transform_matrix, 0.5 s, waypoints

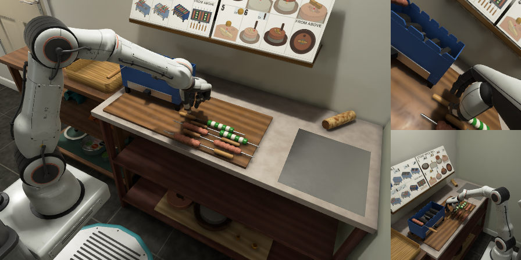R 655 -185 935, 6 1 -100, 100 2 6, 24, tips 21 43 176, 34 89 178, 9 90 178, -14 57 94, -30 55 84. Base. Camera -221 -645 1678, 67 33 -66, 47 -88 3
matrix: -0.023 0.998 0.060 0.655 1.000 0.022 0.007 -0.185 0.005 0.060 -0.998 0.935; gripper: 0.024; thumb: 0.021 0.043 0.176; index: 0.034 0.089 0.178; middle: 0.009 0.090 0.178; ring: -0.014 0.057 0.094; little: -0.030 0.055 0.084
base: 0.000 0.000 0.000

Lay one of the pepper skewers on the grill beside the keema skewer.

matrix: -0.023 0.997 0.068 0.652 1.000 0.023 -0.001 -0.185 -0.003 0.068 -0.998 0.886; gripper: 0.025; thumb: 0.021 0.043 0.177; little: -0.030 0.056 0.084
